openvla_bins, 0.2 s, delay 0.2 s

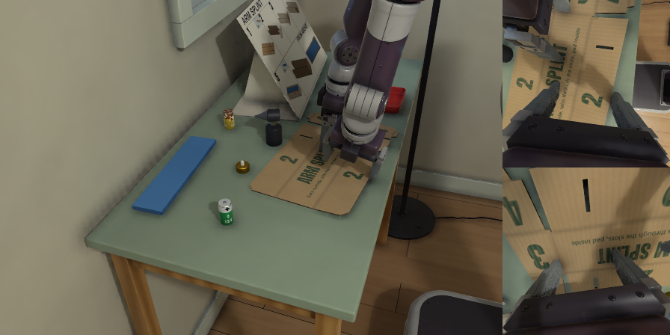R 196 -77 1127, -3 79 62, -44 55 -71, 94. L 213 -10 1005, 6 49 87, 88 38 -28, 94. Base. Camera 620, -6 -81 -58

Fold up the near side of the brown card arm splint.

128 128 128 128 128 128 255 128 127 128 128 128 128 255 128 128 128
